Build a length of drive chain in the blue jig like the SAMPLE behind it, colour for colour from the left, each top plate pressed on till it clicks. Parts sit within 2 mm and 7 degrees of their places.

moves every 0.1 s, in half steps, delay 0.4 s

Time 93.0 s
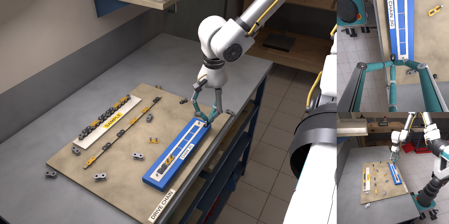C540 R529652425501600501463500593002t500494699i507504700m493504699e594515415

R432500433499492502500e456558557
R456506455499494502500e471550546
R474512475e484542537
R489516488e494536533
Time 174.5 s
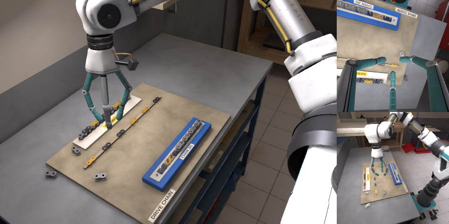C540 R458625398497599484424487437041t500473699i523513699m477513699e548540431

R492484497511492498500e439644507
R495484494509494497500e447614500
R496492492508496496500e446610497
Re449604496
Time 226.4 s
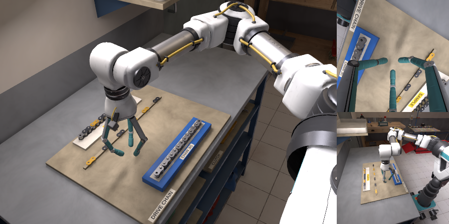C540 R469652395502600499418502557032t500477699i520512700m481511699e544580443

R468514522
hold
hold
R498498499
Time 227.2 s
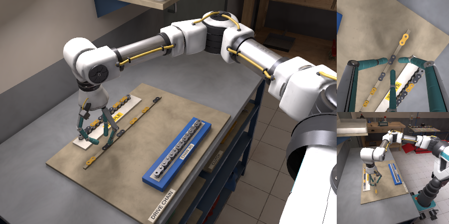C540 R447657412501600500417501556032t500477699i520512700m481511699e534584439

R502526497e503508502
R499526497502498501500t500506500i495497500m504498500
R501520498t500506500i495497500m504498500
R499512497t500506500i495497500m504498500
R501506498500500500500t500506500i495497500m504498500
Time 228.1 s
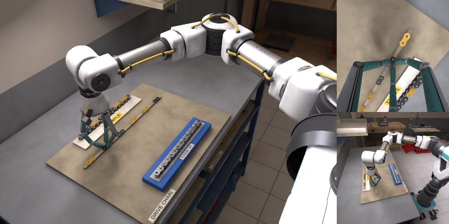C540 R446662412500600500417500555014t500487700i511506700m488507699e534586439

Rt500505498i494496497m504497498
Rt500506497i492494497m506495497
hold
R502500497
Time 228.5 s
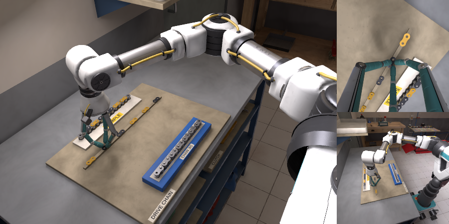C540 R446662412500600500417500556008t500490700i509507700m491507700e534586439

R503490495m505495498
R510474492
R529452479
R553434466
R578440450
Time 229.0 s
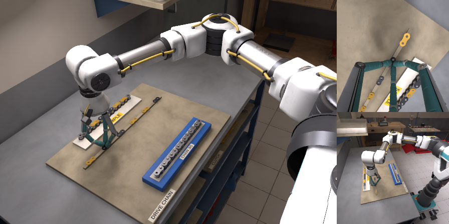C540 R446662412500600500417500556005t500490700i504505698m492507700e534586439

R597458441
R607478433e562486526
R612488429e561492525
R615494429e560492522
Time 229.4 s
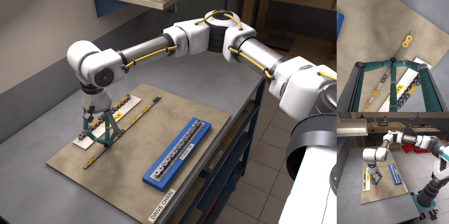C540 R450657410500600500417500556005t500490700i504505698m492507700e537583440

R615498429e557496520
R611498431498498499500e552498516
R607500433e547498513
R586502445
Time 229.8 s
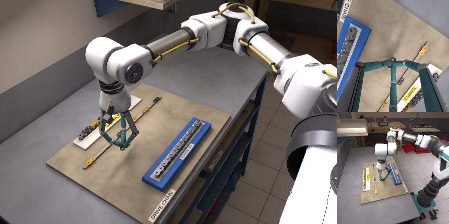C540 R466652400499600500417499555005t500490700i504505698m492507700e546580444

R563502461
R537502475499500497500
R519500486
hold
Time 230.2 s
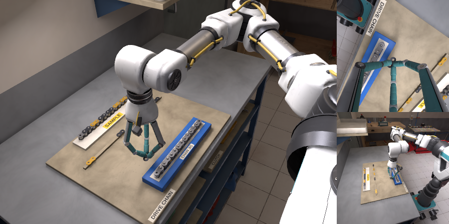C540 R483652389499600500416499555005t500490700i504505698m492507700e554579447

hold
hold
hold
R499500497
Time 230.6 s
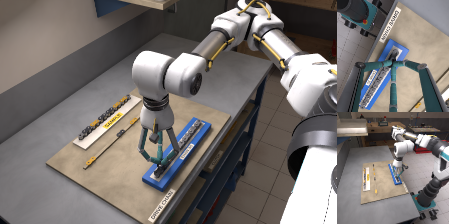C540 R491652385500600500416500555005t500490700i504505698m492507700e557579448

R498502499
R499504497
R501506498
R501508498
R501508498
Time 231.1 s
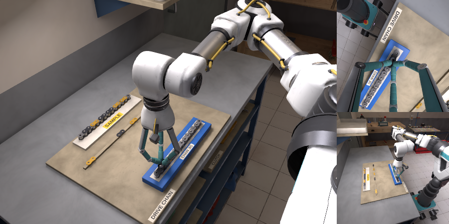C540 R492652384501600500416501555005t500490700i504505698m492507700e557579448

hold
hold
hold
hold
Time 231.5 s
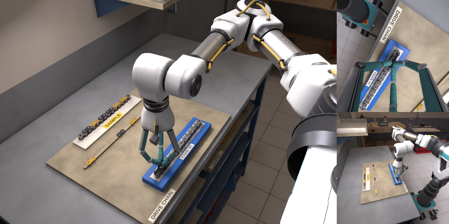C540 R492654385501600500416501555005t500490700i504505698m492507700e557580448

Rt500505499i499497499m504496498
Rt500498499i506501500m497500499
Rt500490500i513505501m491503500
Rt500487500i515507501m488505500
Ri513506501
Ri505503500
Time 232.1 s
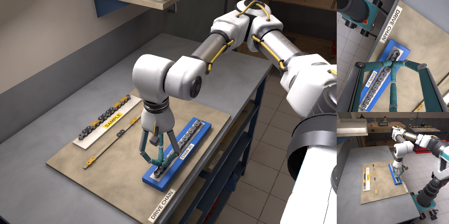C540 R492654385501600500416501555005t500490700i504505699m492507700e557580448

hold
hold
R498494496
R494490498
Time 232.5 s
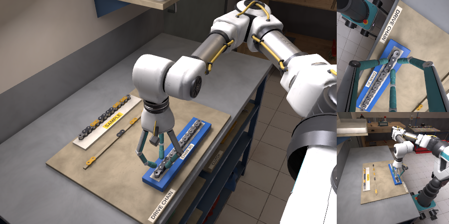C540 R492654385501600500416501555031t500478700i518511699m481511699e557580448

R479486502
R453488509
R422490514
R393494521
R375496526e429502476
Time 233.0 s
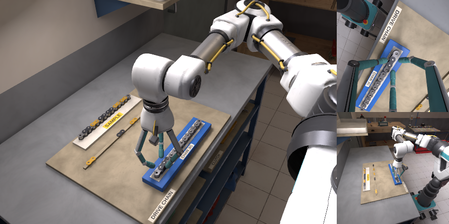C540 R491654385501600500416501555033t500477700i520512699m480512699e557580448

R367498527501500503500e422502468
R364498528e420502464
R361498528e421502460
R364504528501502503500
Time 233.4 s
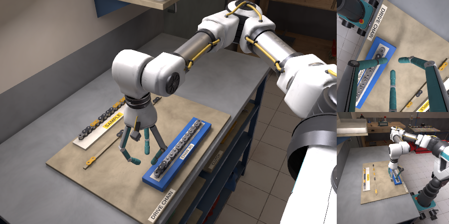C540 R479652388501600500416501555033t500477700i520512699m480512699e550580446

R367514527
R386524524
R411526519
R442520511
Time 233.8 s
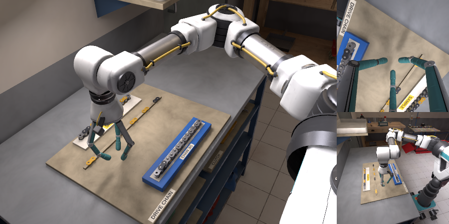C540 R457652392501600499416501555033t500477700i520512699m480512699e537580440

hold
hold
hold
hold
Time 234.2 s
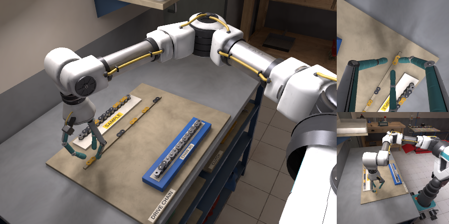C540 R439656396501600499417501556033t500477700i520512699m480512699e525582433

hold
R501508498t500505500i496498500m504498500
R501518498
R501526498t500505500i496498500m504498500
R501526498503500499500t500505500i496497500m504497500
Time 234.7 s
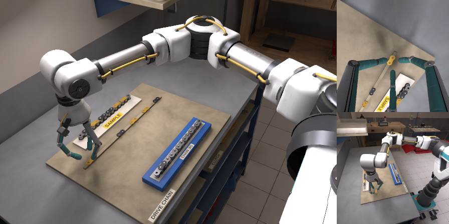C540 R437657397500600500417500556033t500477700i520512699m480512699e523584431

R501520498t500505500m504497500
R501512496t500505500i496497500m504497500
Rt500505500i496498500m504498500
Rt500505500i496498500m504498500
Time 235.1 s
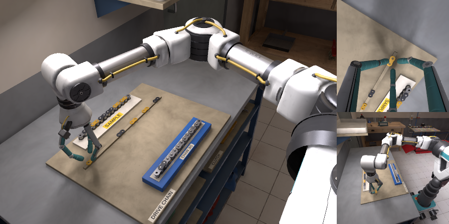C540 R437660397500600500417500556024t500482699i516510699m484509699e523585431

Rt500505500i496498500m504498500
Rt500505500i500499500m501500500
Rt500506500
R501502498t500503499i496497499m504497499
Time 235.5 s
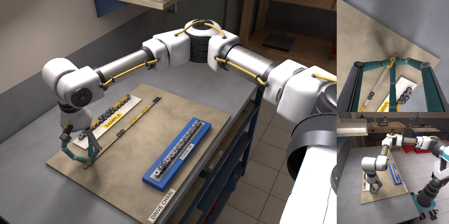C540 R437662397500600501417500556012t500489700i511507699m489506699e522586431

Rt500504498i493496498m507495498
hold
R501500498m506495497
R504490498
R514474497
R539452496e530472520
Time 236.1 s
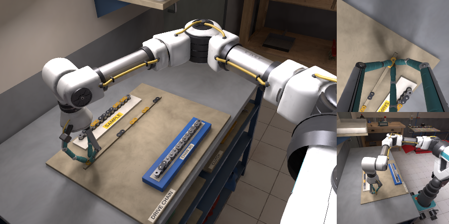C540 R437662397500600501417500556009t500491700i510507700m491507700e522586431

R569436492e554460535
R604442489500502500500
R630458488
R644478488498504499500
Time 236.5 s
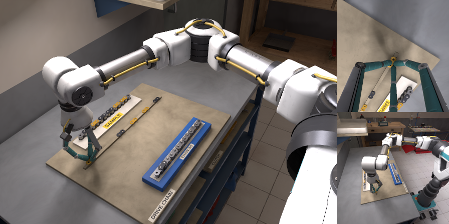C540 R438660397500600501417500556005t500490700i505505699m492507699e523586431

R650490487
R653496486499504497500
R651496485e614496542
R648498486
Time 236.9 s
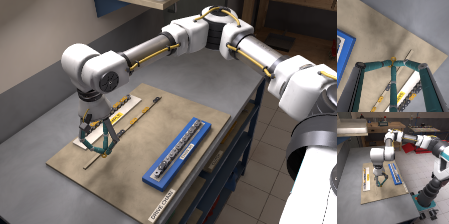C540 R454652396499600501417499556005t500490700i505505699m492507699e533580438

R641498486499502497500
R616502487499502497500
R584502490
R549502492
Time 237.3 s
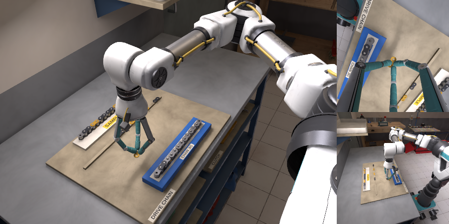C540 R478652394499600501418499558005t500491700i505505698m492507699e551580446

hold
hold
hold
hold
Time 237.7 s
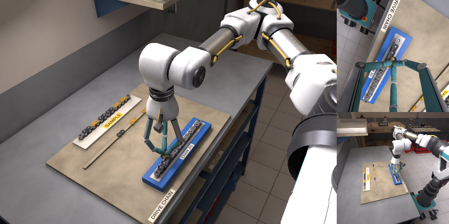C540 R495652393500600500419499558004t500491700i504503698m492507699e566580450

R501500498498502499500
R500500500497502501500
R500504500497502501500
R501506498
R501508498
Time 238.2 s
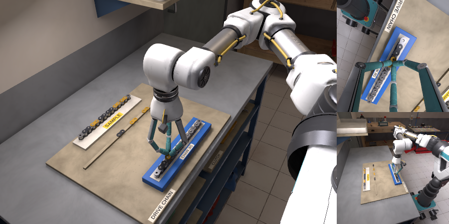C540 R497652393500600500419500559004t500491700i504503698m492507699e568580450

R501508498
hold
hold
hold
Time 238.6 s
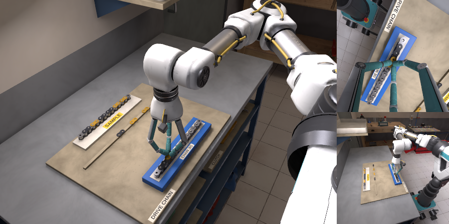C540 R497653393500600499419501559004t500491700i504503698m492507699e568581450

hold
Rt500500499i504502500m500497499
Rt500492500i510505501m493501500
Rt500487500i514508501m488504500
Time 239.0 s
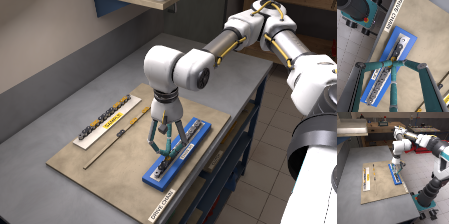C540 R497654393500600499419501559004t500491699i504503698m493507699e569582450

Rt500488501i513507502m488505501
Ri512507502m493504501
Rt500498500i504502501
hold
R499496497i498499500
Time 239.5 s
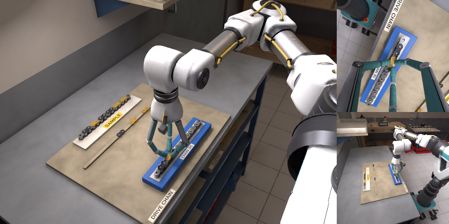C540 R497654393500600499420501559017t500484699i511507698m487508699e569582450

R498492499
R492486504
R476486517
R455488534500498500500
R429494553e478498497
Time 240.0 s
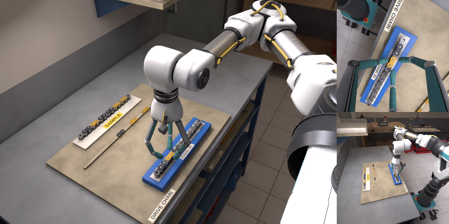C540 R497654393500600499419501559034t500477700i521512700m480512700e569582450

R412496568502496501500
R402496575
R399496579
R398498580502496501500
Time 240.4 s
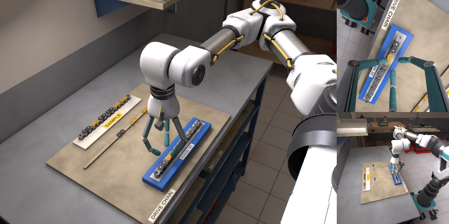C540 R494653396500600499419501559033t500477700i520512700m480512700e568581450

R398500580
R401510580503496502500e441506483
R407520574
R425524560503496502500
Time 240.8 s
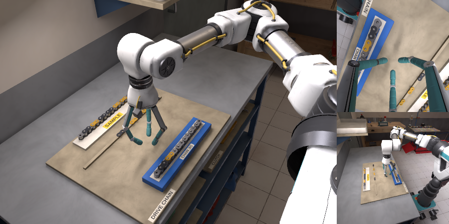C540 R479652407500600499418501558033t500477700i520512700m480512700e561581449

R444524542
R467516523
hold
hold
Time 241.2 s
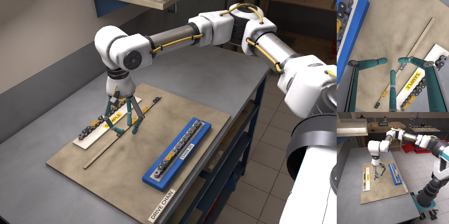C540 R463654420500600499417501556033t500477700i520512700m480512700e551582446

hold
hold
R501508498t500503500i497498500m503498500
R501518498501502498500t500505500i495497500m505497500
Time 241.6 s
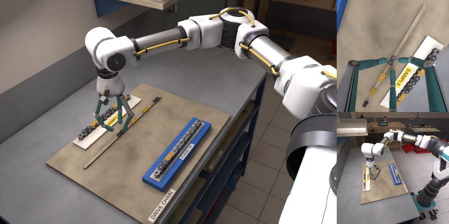C540 R456657426500600500417500555033t500477700i520512700m480512700e547584445

R501526498t500505500
R500526500t500505500i495497500m505497500
R501518498t500505500i495497500m505497500
R501510498t500505500i495497500m505497500
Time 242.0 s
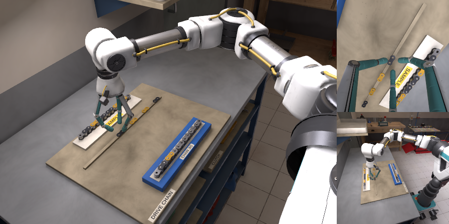C540 R456658426500600500417500555030t500479700i518511700m481511700e546584445

Rt500505500i495497500m505497500
R499502497t500505500i495497500m505497500
Rt500505500i495497500m505497500
Rt500506499i495497499m506496499
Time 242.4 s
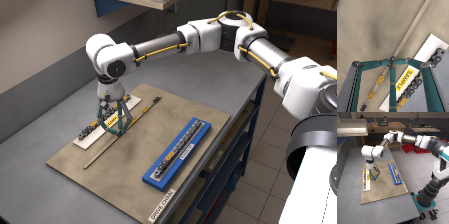C540 R456662427500600500417500556015t500486700i512507700m488507700e546586445

Rt500506500i495497500m502498499
Rt500504498i497497498m506496497
Rt500505498i494496497m508495496
hold
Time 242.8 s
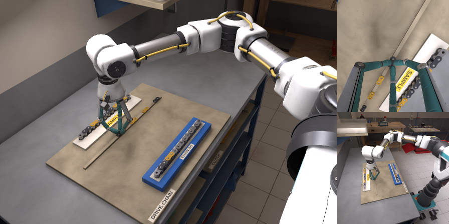C540 R456662427500600501417500556006t500490700i506504700m491506701e546587445

R501500496
R505490493
R511474491
R531452480
R553434469500502500500e544468513
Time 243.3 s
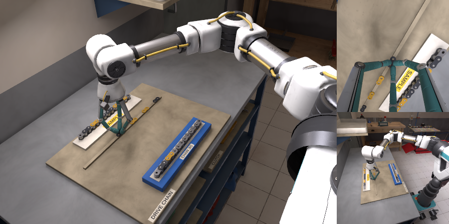C540 R456662427500600500417500556005t500489700i505504700m492506700e546587445

R580440455500504500500e561468518
R599458444
R611478438500506500500
R616490434
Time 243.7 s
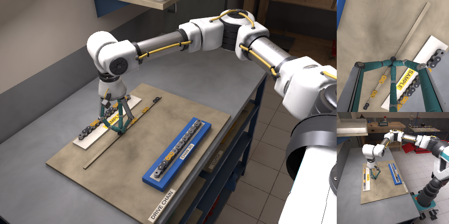C540 R459658425500600500417500556005t500489700i505504700m493506700e547585445

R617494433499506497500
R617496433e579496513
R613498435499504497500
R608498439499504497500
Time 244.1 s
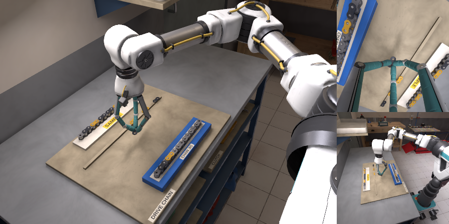C540 R474652417500600501418499558005t500489700i505504700m493506700e558581448

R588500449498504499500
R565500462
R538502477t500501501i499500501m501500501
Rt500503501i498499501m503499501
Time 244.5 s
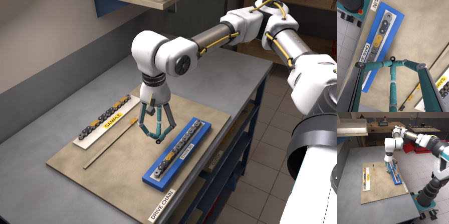C540 R492652407500600501420500560000t500492699i504502699m494503699e570581451

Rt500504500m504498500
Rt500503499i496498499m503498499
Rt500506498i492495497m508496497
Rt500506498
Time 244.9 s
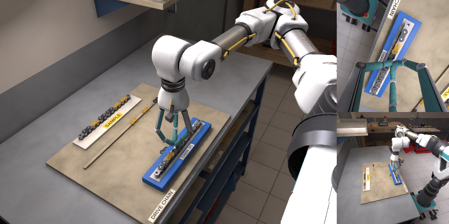C540 R502652401500600500421500561000t500492700i505502700m494503700e578581451

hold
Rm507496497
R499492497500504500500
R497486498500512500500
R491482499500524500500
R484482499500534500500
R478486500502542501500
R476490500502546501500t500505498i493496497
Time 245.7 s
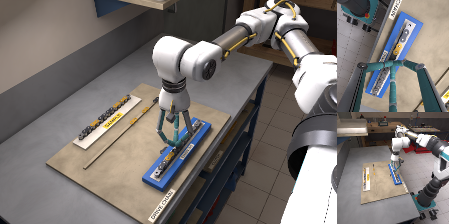C540 R502652401501600500421500561000t500494700i504502700m495503700e578581451

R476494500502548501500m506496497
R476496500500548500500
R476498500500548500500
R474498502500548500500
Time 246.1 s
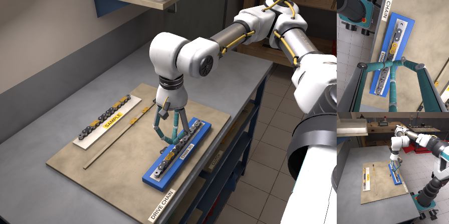C540 R500650401501600500432500573000t500494700i504502700m495503700e576580451

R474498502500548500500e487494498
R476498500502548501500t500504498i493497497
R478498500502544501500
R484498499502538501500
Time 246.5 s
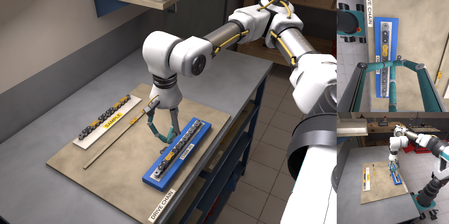C540 R496649402501600500453500588000t500494700i504502700m495503700e573580451

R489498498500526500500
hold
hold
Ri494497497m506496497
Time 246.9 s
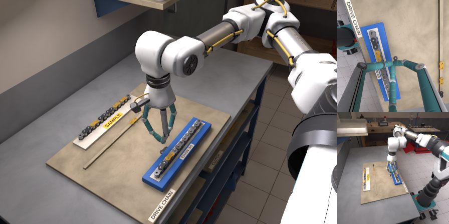C540 R492649403500600500478500598000t500494699i504502700m495503700e570579450

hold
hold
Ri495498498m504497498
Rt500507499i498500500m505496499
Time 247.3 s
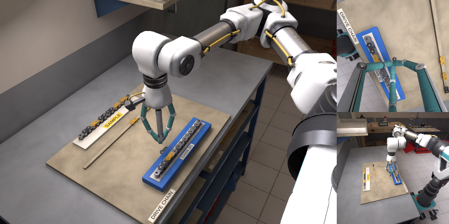C540 R491649403501600500489500599000t500494699i504502700m495503700e569579450

Rt500531498i497501505m506496505
Rt500561487i493501510m499499511
Rt500572478i492500510m498498511
Rt500565470i490493505m506492504
hold
Rt500507495i498501500m504498500
Rt500496503i494497497m505499499
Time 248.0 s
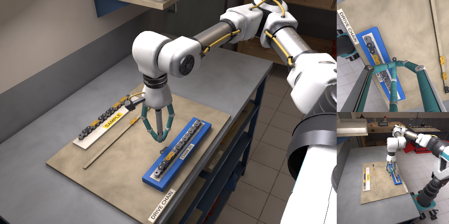C540 R491649403501600500489500599014t500512703i507514708m491508708e569579450

Rt500483512i501498487m503501489
Rt500453522i507498464m502502466
Rt500435523i510499443m491510448
Rt500449513i514502448m487512453
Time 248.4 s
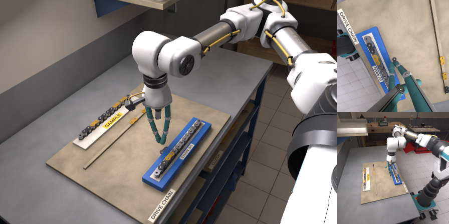C540 R491649403501600500489500599047t500576674i500508713m494500712e569579450

Rt500473504i510503469
Rt500486503m497506488
Rt500492500i503501496m496503494
Rt500494500i501499497m498501494
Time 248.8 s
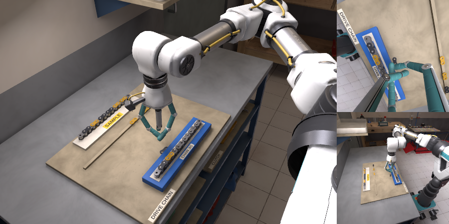C540 R491649403501600500489500599016t500532696i503506679m500496678e569579450

R501498498500474500500
R501498498500432500500
R501498498500394500500e508508503
R499498497500372500500
